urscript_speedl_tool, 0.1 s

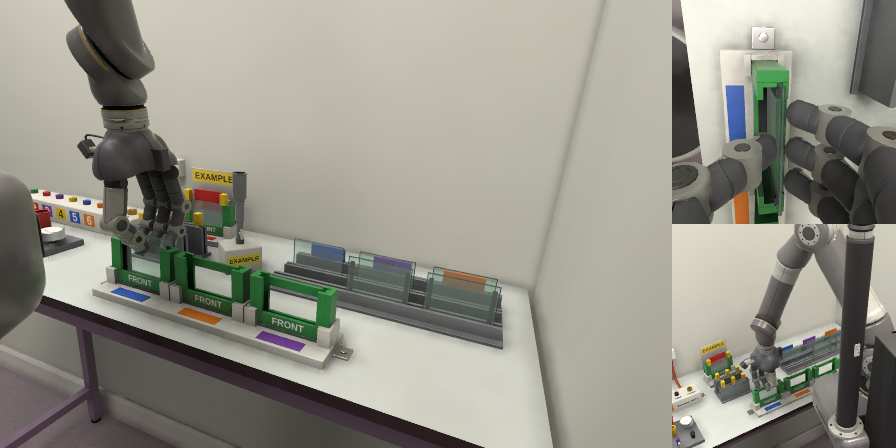R -290 230 601, 5 99 11, 39 -12 91, 4, tips 0 -17 177, 30 10 178, 0 11 178, -30 12 177. Camera 328, 2 30 95, 100 -7 0

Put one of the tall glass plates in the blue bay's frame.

speedl(in_tool([0.000, -0.016, -0.002, 0.00, 0.00, 0.00]), a=5)
rq_move(232)
set_thumb([0.000, -0.046, -0.008])
set_index([0.000, 0.053, 0.000])
set_middle([0.000, 0.033, 0.000])
set_ring([0.000, 0.033, 0.000])
